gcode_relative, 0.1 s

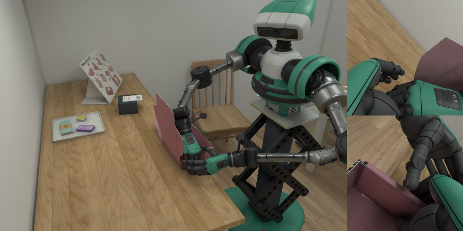R 509 105 867, -1 -8 -100, -5 100 -8, 5, tips 16 40 121, 21 59 123, 4 60 123, -12 66 121, -28 77 109. L 519 139 935, 43 -89 -13, -89 -45 11, 96, tips 15 12 123, 21 -106 124, 4 -107 125, -13 -107 122, -28 -104 102. Base. Camera 907 963 1605, -30 -83 -47, -93 36 -2

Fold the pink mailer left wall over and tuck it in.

T1 G91 G1 X0.0 Y0.0 Z0.0 A0.0 B0.0 C0.0 S0.0
T1 M100 (index) -0.2 -1.7 -0.2
T1 M100 (middle) -0.2 -1.0 0.2
